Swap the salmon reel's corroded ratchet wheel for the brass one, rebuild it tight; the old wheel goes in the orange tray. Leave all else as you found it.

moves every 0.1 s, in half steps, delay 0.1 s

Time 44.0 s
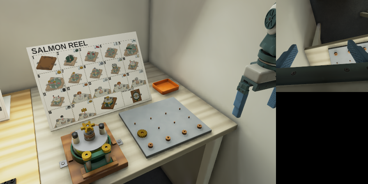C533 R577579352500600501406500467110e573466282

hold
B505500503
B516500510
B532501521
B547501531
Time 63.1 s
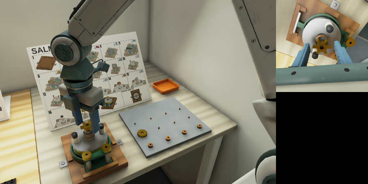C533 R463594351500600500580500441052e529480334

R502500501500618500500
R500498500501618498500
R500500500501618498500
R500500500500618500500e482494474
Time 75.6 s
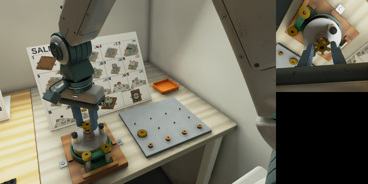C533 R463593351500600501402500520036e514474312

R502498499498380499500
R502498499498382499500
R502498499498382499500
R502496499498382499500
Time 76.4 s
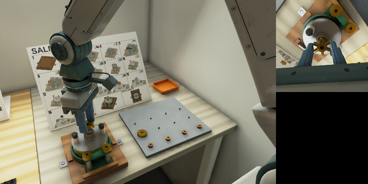C533 R463593351500600500480500402037e522476323

R499496498498382501500
R499496498498382501500
R500496500498382501500
R500496500498382501500
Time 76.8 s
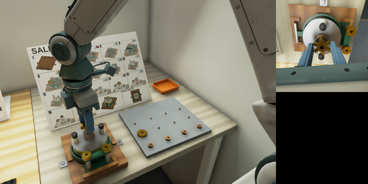C533 R463593351500600501568500426036e526477329

R500496500498382501500
R499496498498382501500
R499496498498382501500
R500496500498380501500
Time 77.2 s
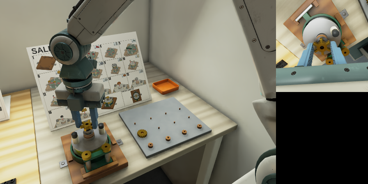C533 R463593351500600501600500490036e531480336

R500494500498380501500
R500494500498382501500
R499494498498386501500
R499496498498402501500
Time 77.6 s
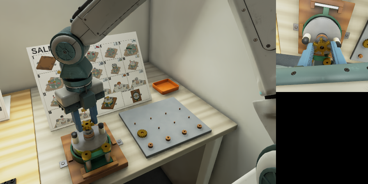C533 R463593351500600501566499575036e535485344

R499496498498424501500
R500500500500456500500
hold
hold
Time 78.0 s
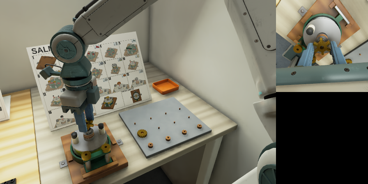C533 R463592351500600500517500598036e539490349

hold
R501492498
R502482499498504501500
R511472501500524500500
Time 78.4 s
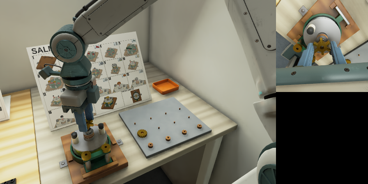C533 R463591351500600501517499599036e539489349

R523472506500550500500
R549480508500576500500
R574492515500594500500
R591504518499604498500
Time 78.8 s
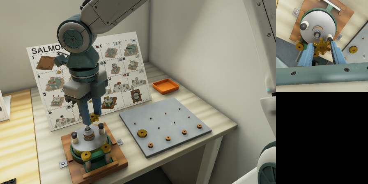C533 R469587352500600500554500584036e543483343

R598514518499604498500
R602522519499600498500
R603526521500596500500
R600530520502596499500
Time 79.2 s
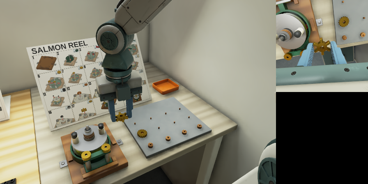C533 R490590356500600500596500528036e550474333

R600532520501596498500
R598534518499598498500
R596536519499598498500
R586538515499596498500
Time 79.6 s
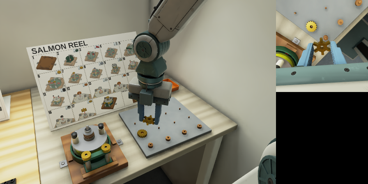C533 R510597360500600500592500460036e554471327

R571536512501592498500
R545526509502572499500
R523516506500550500500
R509510501500526500500
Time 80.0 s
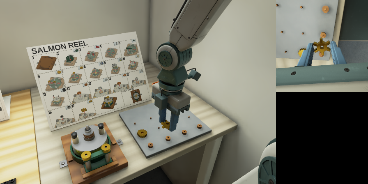C533 R522603363500600500558500419036e554471327

R502508499
R500506500
R500502500
hold
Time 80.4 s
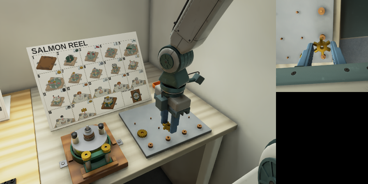C533 R523605363500600500548500412036e553472328

hold
R500506500
R502516499
R503530497
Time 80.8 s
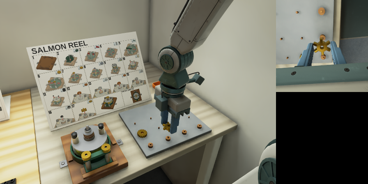C533 R523606363500600500548500413036e553472328

R503538497
R502534499
R500526500
R500518500
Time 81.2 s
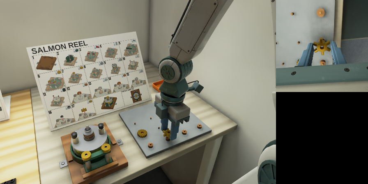C533 R523613363500600500549500413036e551475334

R500514500
hold
R500502500500500500510
hold
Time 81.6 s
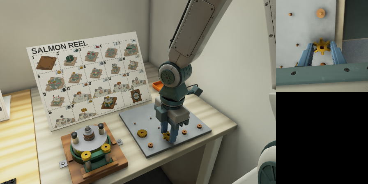C533 R523615363500600500548500413039e549477336

hold
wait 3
R500488500
R498472499500500500497
R484448496
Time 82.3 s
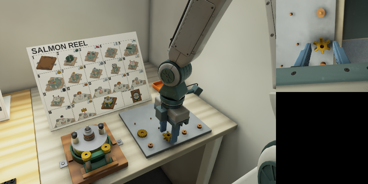C533 R523613363500600500548500412046e550476335

R464432492
R438428490
R418436485
R405446483
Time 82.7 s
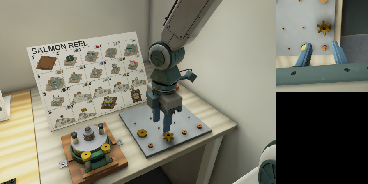C533 R514600361500600500548500412043e551470326

R398452481
R395460480500498500500e467502495
R393466478
R394472480
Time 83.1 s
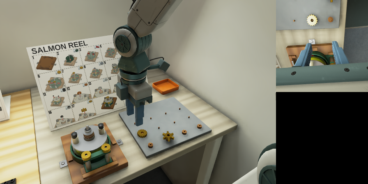C533 R494591357500600500549500413043e544469321

R392476481
R394484480
R400492482
R424504485500498500500
